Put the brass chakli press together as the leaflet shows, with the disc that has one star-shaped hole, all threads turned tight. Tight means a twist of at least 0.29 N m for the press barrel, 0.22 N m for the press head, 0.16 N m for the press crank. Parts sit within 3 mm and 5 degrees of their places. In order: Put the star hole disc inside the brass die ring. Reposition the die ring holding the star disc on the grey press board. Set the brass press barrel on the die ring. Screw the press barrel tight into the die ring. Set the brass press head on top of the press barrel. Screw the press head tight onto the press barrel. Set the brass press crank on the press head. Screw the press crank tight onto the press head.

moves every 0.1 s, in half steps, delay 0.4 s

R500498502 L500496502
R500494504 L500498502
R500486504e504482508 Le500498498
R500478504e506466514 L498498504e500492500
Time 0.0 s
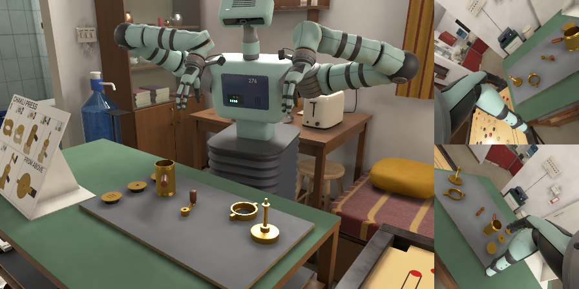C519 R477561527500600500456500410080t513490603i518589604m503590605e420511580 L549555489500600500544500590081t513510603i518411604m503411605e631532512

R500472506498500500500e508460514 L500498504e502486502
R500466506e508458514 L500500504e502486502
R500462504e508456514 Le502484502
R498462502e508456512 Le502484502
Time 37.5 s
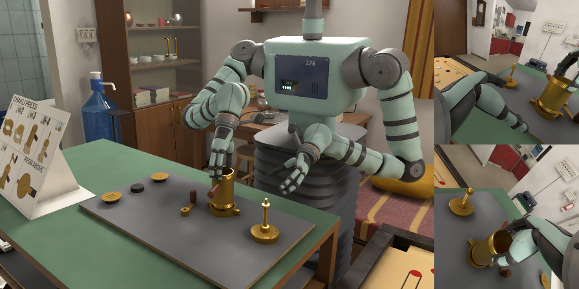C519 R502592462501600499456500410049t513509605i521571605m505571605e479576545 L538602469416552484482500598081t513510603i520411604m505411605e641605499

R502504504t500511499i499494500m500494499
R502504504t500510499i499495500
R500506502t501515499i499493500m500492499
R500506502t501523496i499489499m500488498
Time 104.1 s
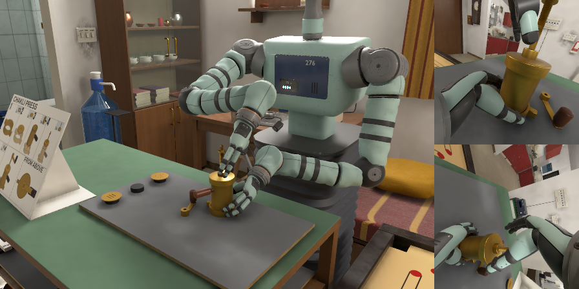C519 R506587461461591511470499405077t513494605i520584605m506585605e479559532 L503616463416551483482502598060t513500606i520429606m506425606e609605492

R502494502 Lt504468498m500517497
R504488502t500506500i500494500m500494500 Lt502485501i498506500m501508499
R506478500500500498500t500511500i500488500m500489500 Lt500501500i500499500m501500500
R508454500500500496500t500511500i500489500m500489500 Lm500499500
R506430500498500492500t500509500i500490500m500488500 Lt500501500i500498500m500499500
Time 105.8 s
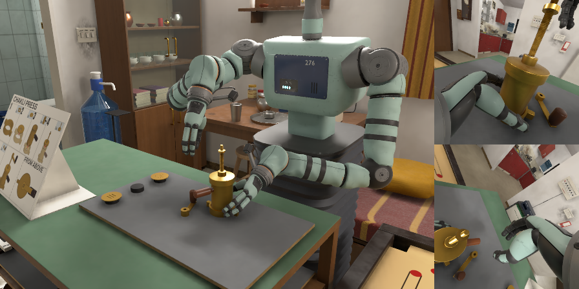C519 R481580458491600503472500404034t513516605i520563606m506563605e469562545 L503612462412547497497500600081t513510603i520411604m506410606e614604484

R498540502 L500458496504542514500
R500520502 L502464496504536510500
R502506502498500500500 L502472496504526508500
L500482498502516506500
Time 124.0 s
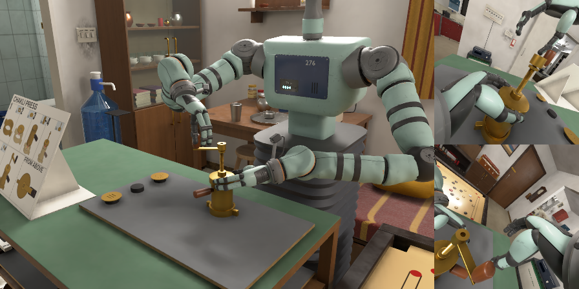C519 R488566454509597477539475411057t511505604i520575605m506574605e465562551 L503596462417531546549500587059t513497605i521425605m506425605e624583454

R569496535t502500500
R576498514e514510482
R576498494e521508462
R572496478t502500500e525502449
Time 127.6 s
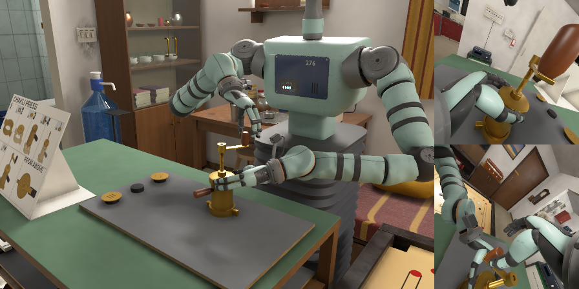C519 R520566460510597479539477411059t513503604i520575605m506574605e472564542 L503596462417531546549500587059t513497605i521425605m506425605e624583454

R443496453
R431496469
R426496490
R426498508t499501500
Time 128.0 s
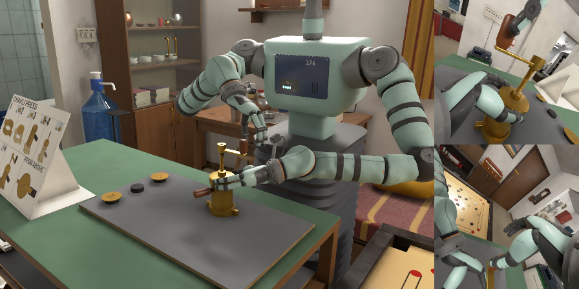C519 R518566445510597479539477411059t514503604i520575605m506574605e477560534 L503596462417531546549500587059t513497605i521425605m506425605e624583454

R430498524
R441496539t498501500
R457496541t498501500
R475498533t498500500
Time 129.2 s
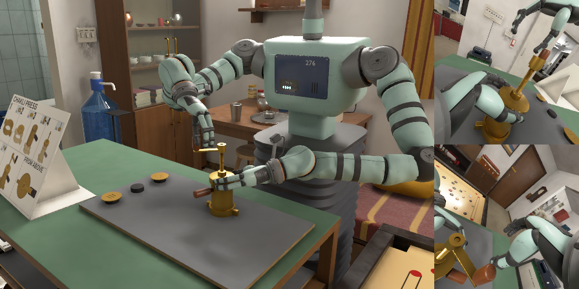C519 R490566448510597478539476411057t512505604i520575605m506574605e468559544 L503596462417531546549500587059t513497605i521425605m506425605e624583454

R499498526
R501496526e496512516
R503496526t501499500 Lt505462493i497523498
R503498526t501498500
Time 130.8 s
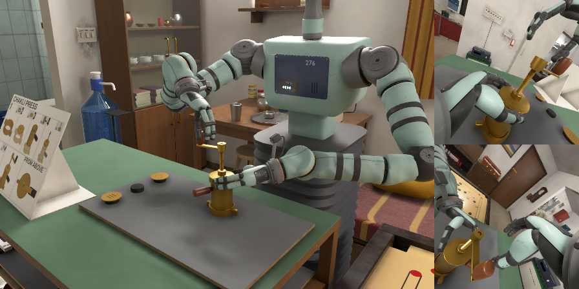C519 R491566460509597478539476411057t512505604i520575605m506574605e464562553 L503596462417531547549501587059t513498605i521426605m506426605e624583454

R506498514
R506498512
R504498508 L502500498502498498500
R504498506 Li496521498m499513498
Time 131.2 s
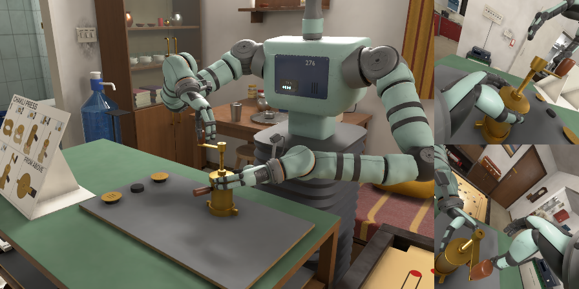C519 R491566461509597478539476411058t513504605i520575605m506574605e464563554 L503596462417531547549501587059t513498605i521426605m506426605e624583454

Lt505460491i497521497m500508498
hold
Rt504497499
R502498502 Lt506461492m500509498
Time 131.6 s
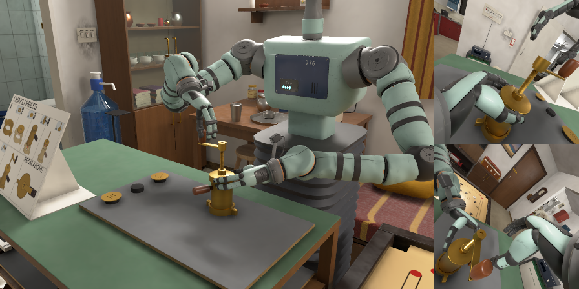C519 R492566462509597478540476411059t513503605i520575605m506574605e463563555 L503597462417531547550500587057t513498605i521427606m506430605e624583454

R500492498 Lt505463494i497520498m500508499
R494484496 Lt505466495i497519498m500507499
R484474500500504500500 Lt504468496i497518498m500506499
R474464509500510500500 Lt504469496
R463462531502518500500 Lt503470496m500506499
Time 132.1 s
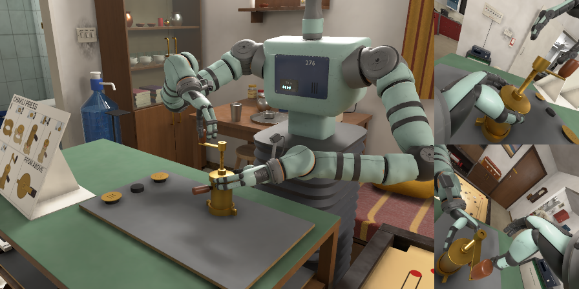C519 R492566462510597478540476411057t513504604i520575605m506574605e463562554 L503597462417531547550500587057t513498604i521426605m506430605e624583454

R453466555504524502500t498500500 Lt502470496
R446474575504528502500t497502500e471484567 Lt502469496m501507499
R444480589506532502500
R450484587506532500500t498502500
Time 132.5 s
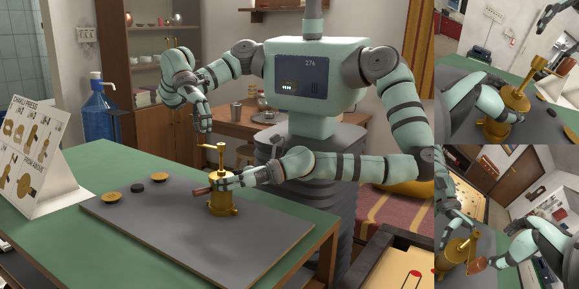C519 R487560463509597478535476409060t516502604i520575605m506574605e460558557 L503597462417531547549499587058t515497604i519425605m504429606e624583454

R458488575506526500500 Lt502467495i499521498m501509498
R471492553506518500500 Lt502466494i499522498m501510498
R483494532504512500500 Lt501465494i499523498
R492496516
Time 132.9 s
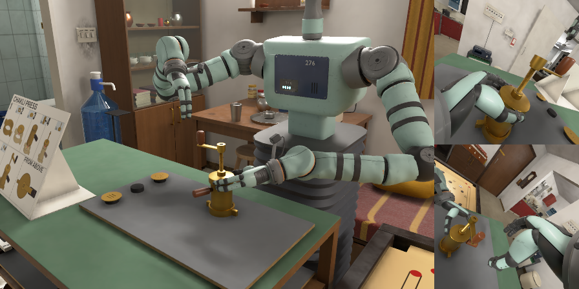C519 R475556480503598480514480403059t514503604i520575605m506575605e454553575 L503597462417531547549499587058t514497605i519424605m504428606e624583454

hold
Lm502510498
hold
hold
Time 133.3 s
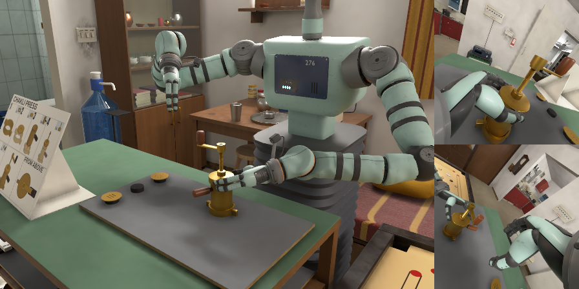C519 R469555490500598483501483402058t513504604i520575605m506575605e452550583 L503597462417531547549499587057t514496605i519424605m504429606e624583454

hold
hold
Lt500465494i499522498
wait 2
Lt500482499i499511500m501505499
Lt501500500i499500500m500501500
Lt500501500i500499500m500499500
L502494502t500501500i500499500m500498500
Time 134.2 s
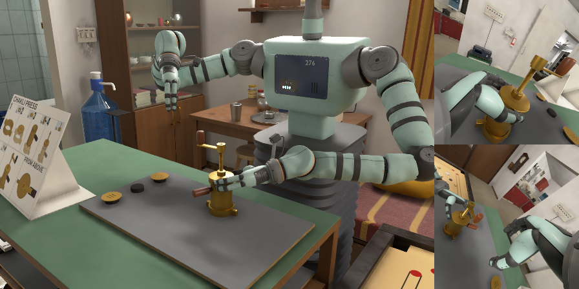C519 R468555490500599483501483401058t513504604i520575605m506575605e452550583 L503597462417531547549499587058t513497605i520424605m504428606e624583454

Lt500501500i500498500m501498500
R504496502 Lt500502500i500498500m501497500
Lt500507500i500492500m502490500
Lt500511499i500490499m502482499
Lm502482498
Lt499505499i501496499m501492499
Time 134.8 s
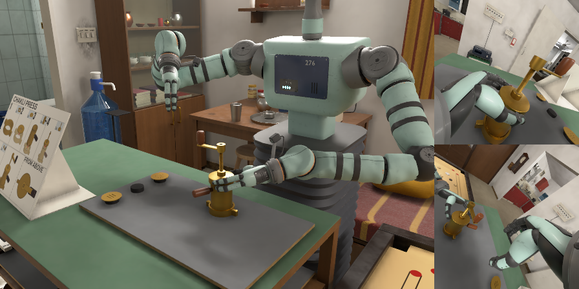C519 R469554490500599483501483401058t513504604i520575605m506575605e452550583 L503597462417531546549499587064t514500604i519421605m503425606e624583454

Lm501500500
Lm500503501
hold
hold
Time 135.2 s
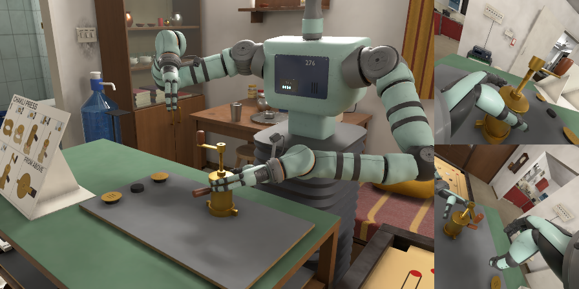C519 R469554490500599483501483401058t513504604i520575605m506575605e452550583 L503596462417531546549500587081t513511603i519411604m506407605e624583454

hold
hold
L502496500
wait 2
L502496502
L506494500
L512494496
L524492487
L538486479
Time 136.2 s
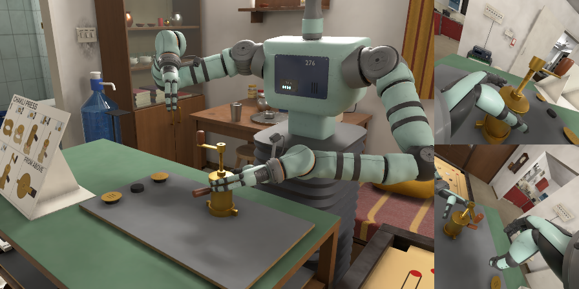C519 R469554490500599483501483401058t513504604i520575605m506575605e452550583 L503596462417531546549500587081t513511603i520410604m506410606e624583454

L551476469
L563468459498500496500
L571464448494500488500e559410457
L575456438490502484500e557378453
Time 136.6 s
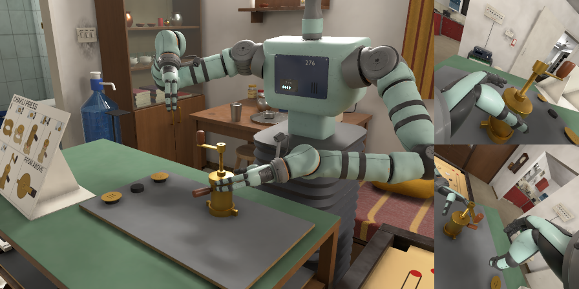C519 R469554490500599483501483402058t513504604i520575605m506575605e452550583 L509594458417531546549500587081t513511603i520410604m506410606e629580453

L573452434490502480500
L565454437490500480500
L553462447490500482500
L537472465492500486500
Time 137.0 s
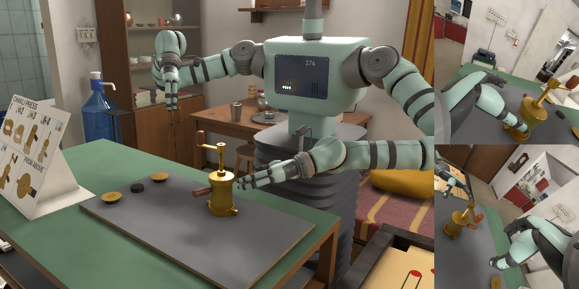C519 R469554490500599483501483401058t513504604i520575605m506575605e452550583 L523588447420539545549500587081t513511603i520410604m506410606e643562445

L520484482
L508492494
hold
hold
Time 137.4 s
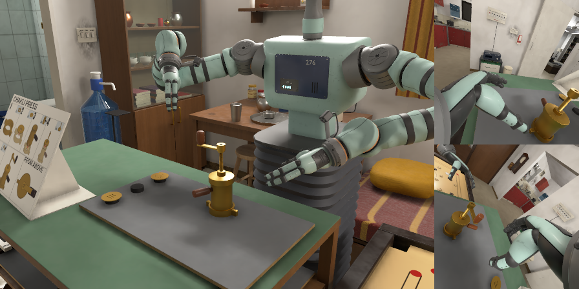C519 R469554490500599483501483401058t513504604i520575605m506575605e452550583 L535580436426552541549500587081t513511603i520410604m506410606e650539441

hold
hold
hold
L500498504
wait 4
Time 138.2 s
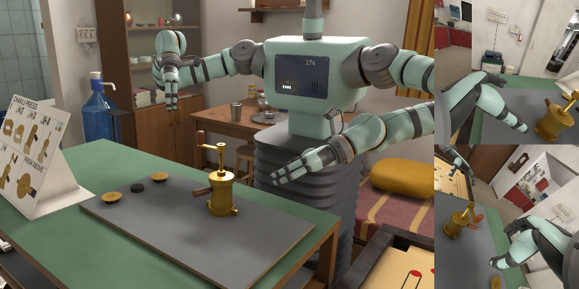C519 R469554490500599483501483401058t513504604i520575605m506575605e452550583 L536580435426553541549500587081t513511603i520410604m506410606e650538442

hold
hold
hold
hold
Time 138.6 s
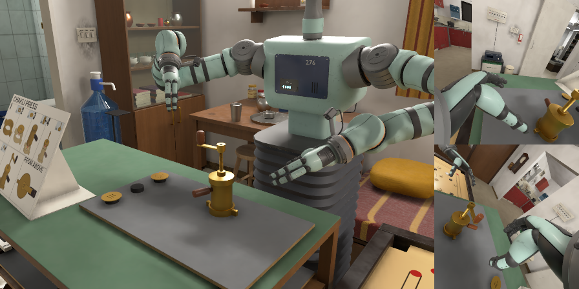C519 R469554490500599483501483401058t513504604i520575605m506575605e452550583 L536580435426553541549500587081t513511603i520410604m506410606e650538442

hold
hold
hold
hold
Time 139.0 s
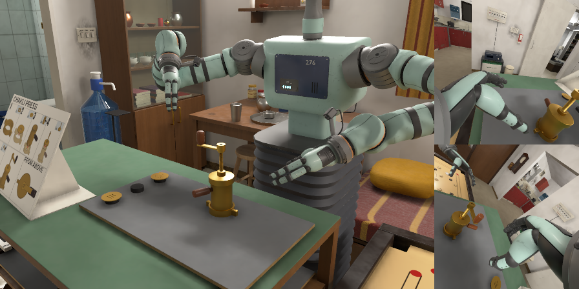C519 R469554490500599483501483401058t513504604i520575605m506575605e452550583 L536580435426553541549500587081t513511603i520410604m506410606e650538442

done
